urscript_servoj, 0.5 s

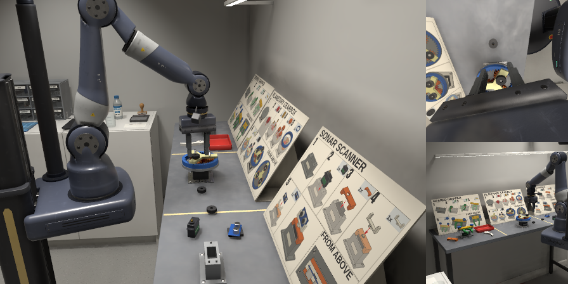R joints 7 16 108 0 56 87, 387 -37 129, -1 0 -100, -100 7 1, 45. Torso joints 513. Base. Camera 71 -1026 529, 33 88 -33, 94 -35 -1
servoj([0.1156, 0.2792, 1.8913, 0.0017, 0.9835, 1.5210])
rq_move(150)
set_torso([0.513])
set_base([0.000, 0.000, 0.0000])

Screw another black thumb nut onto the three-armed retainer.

servoj([0.2351, 0.4670, 1.9640, 0.0043, 0.7251, 1.1665])
set_base([0.000, 0.000, 0.0001])
